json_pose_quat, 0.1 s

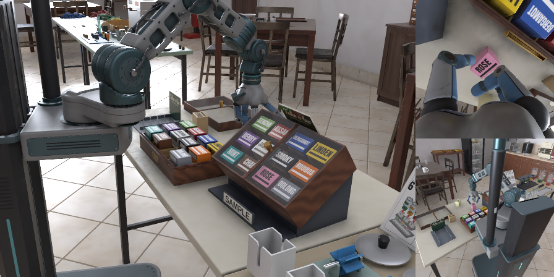R 550 69 96, 0 0 -100, 0 100 0, 59, tips 0 -39 158, -22 0 116, 0 39 157, -126 0 136. Base. Camera 173 -1215 594, 17 91 -37, 98 -18 1
{"arm": {"position": [0.550, 0.069, 0.096], "rotation": [0.001, 0.001, -1.000, 0.001], "gripper": 0.059, "thumb": [0.000, -0.039, 0.158], "index": [-0.022, 0.000, 0.116], "middle": [0.000, 0.039, 0.157], "ring": [-0.126, 0.000, 0.136]}, "base": [0.000, 0.000, 0.000]}

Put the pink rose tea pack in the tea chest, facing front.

{"arm": {"position": [0.550, 0.069, 0.077], "rotation": [-0.001, 0.000, -1.000, 0.000], "thumb": [0.000, -0.039, 0.157], "index": [-0.022, 0.000, 0.117]}}
